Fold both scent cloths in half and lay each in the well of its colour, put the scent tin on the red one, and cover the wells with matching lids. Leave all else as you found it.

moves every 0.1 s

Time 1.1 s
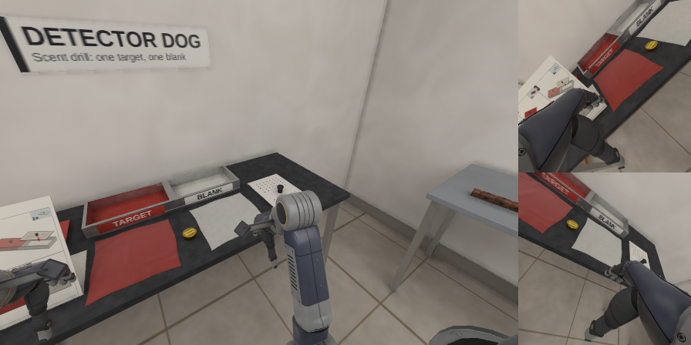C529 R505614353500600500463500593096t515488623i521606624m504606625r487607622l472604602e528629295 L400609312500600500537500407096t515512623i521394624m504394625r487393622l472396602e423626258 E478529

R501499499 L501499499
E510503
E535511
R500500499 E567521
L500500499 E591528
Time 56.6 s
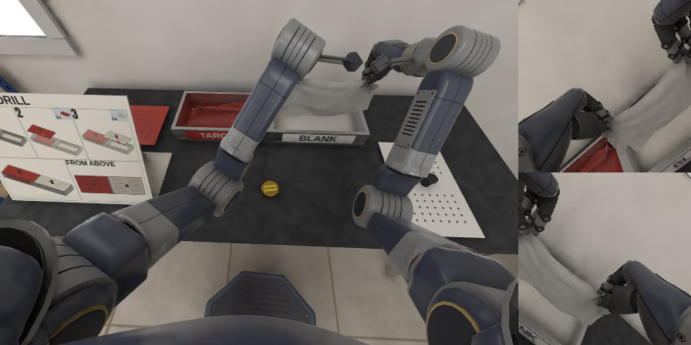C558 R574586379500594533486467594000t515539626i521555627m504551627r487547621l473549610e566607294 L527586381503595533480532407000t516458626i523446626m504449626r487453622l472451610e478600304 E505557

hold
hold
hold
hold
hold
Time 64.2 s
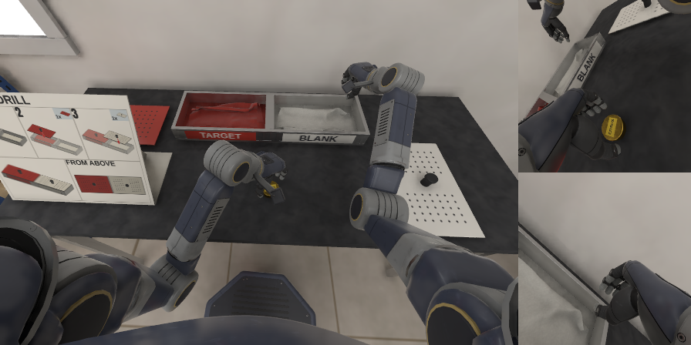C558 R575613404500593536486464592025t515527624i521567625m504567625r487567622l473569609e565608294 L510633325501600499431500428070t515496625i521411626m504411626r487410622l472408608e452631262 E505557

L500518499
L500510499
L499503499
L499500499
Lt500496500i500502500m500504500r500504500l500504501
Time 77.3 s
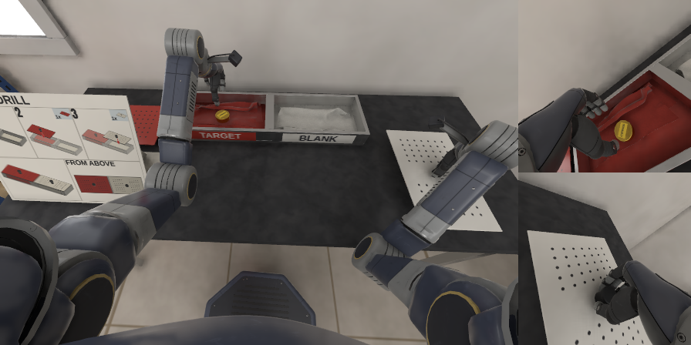C558 R625621331501600500577500564019t515530624i521564625m504564625r487559622l472561609e567624272 L468612397501600500491500400058t515489624i521417626m504416625r487416622l473414609e453603308 E505557

R480469516501490501500t501515496
R471482524500486501500i499490497m500493498r500499500l500499500
R465493529500483500500
R462498532500481500500
R462498532501481500500
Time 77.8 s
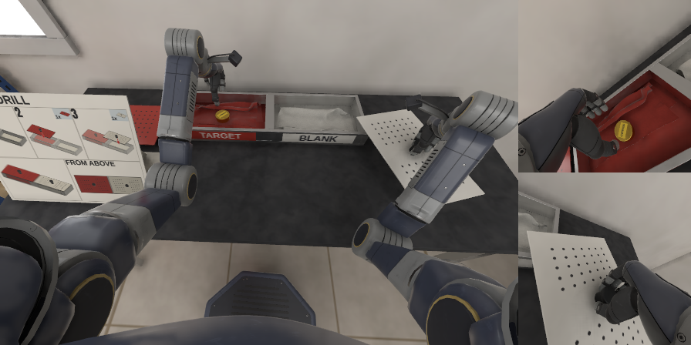C558 R608615346500600499555500584019t515530624i521564625m503564626r487558622l472560609e567619279 L468612397501600500491500400058t515489624i521417626m504416625r487416622l473414609e453603308 E505557

R463498531501481500500
R464498530500481500500
R465498529500481500500
R466498528501481500500
R467499527501482500500
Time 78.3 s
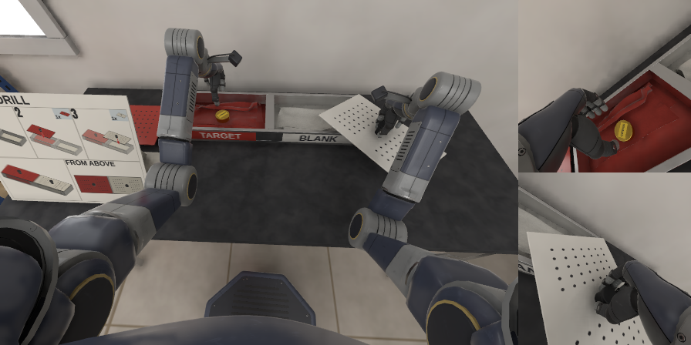C558 R591615361500600499525500597019t515530624i521564625m503564626r487558622l472560609e565616284 L468612397501600500491500400058t515489624i521417626m504416625r487416622l473414609e453603308 E505557

R469498526501482500500
R470498525501481500500
R471498524501481500500
R471498523500481500500
R473498522500481500500
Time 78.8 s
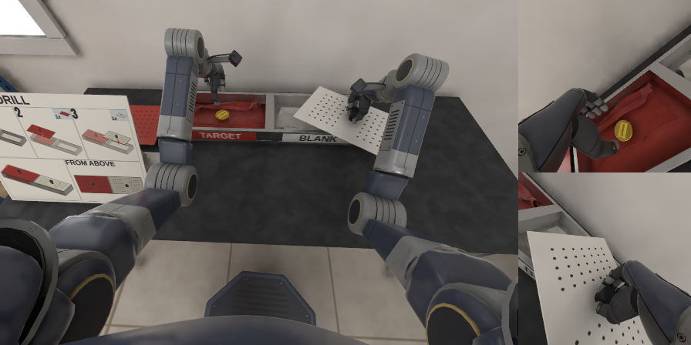C558 R573615377500600499485501599019t515530624i521564625m503564626r487558622l472560609e564610292 L468612397501600500491500400058t515489624i521417626m504416625r487416622l473414609e453603308 E505557

R474498521501482500500
R474497521501482501500
R474497521501481501500
R475498521501481500500
R474499520500482500500
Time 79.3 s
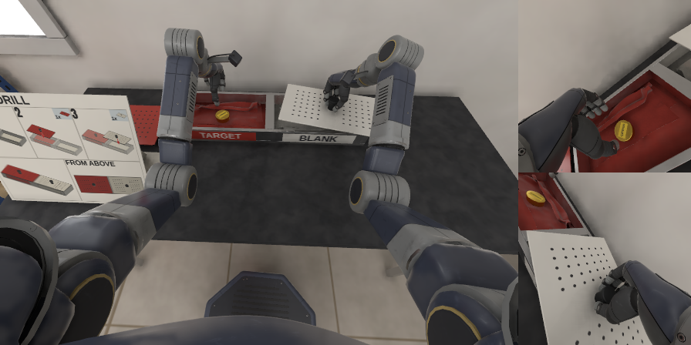C558 R559615389500600500451500587019t515530624i521564625m503564626r487558622l472560609e563601300 L468612397501600500491500400058t515489624i521417626m504416625r487416622l473414609e453603308 E505557

R475499519501483500500
R482504514501487500500
R490509508501492500500 L500499499
R496506502
hold
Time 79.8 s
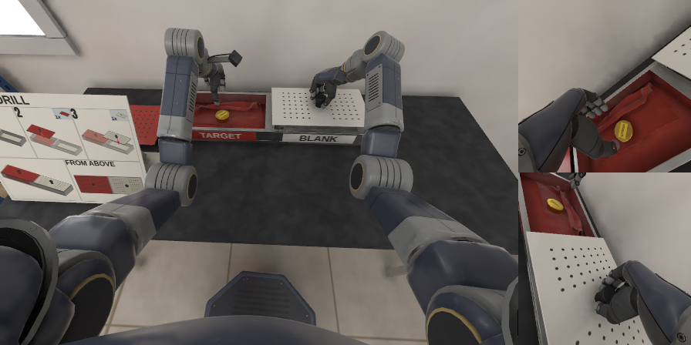C558 R552618395500600500437500578019t515530624i521564625m503564626r487558622l472560609e562593305 L469612397501600499491500400058t515489624i521417626m504416625r487416622l473414609e453603308 E505557

hold
hold
R500499499
hold
R499499498
